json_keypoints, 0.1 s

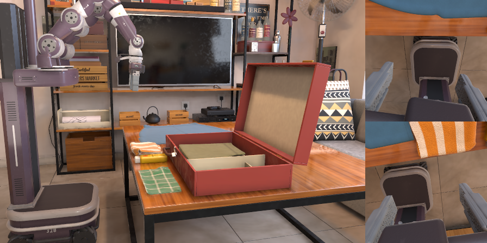R 434 -197 309, -8 -1 -100, 4 -100 0, 94. L 445 56 318, -13 2 -99, -17 -98 0, 94. Base. Camera 321 -1748 423, 22 96 -18, 97 -23 0
{"right": {"points": [444.0, -196.2, 428.4, 431.5, -140.1, 308.6, 436.4, -254.0, 309.0]}, "left": {"points": [460.1, 53.7, 436.7, 435.1, 0.3, 317.7, 454.8, 112.4, 317.7]}, "base": [0.0, 0.0, 0.000]}

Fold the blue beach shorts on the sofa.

{"right": {"points": [443.8, -196.8, 428.4, 431.3, -140.5, 308.8, 436.2, -254.4, 309.0]}, "left": {"points": [460.0, 53.2, 436.8, 434.9, 0.0, 317.8, 454.6, 112.1, 317.9]}, "base": [-10.1, 35.6, 0.000]}
